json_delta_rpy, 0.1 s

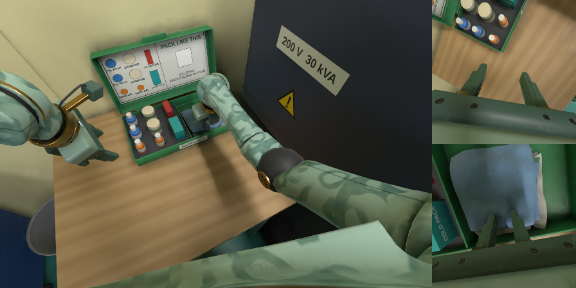R 600 -79 46, 25 6 -97, 23 -97 0, 26. L 417 187 243, 35 -11 -93, -85 -46 -26, 60. Base. Head -11 56. Camera 124 -14 617, 55 -11 -83, -20 -98 0

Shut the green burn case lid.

{"right": {"position": {"x": -0.3, "y": -0.8, "z": 4.0}}}
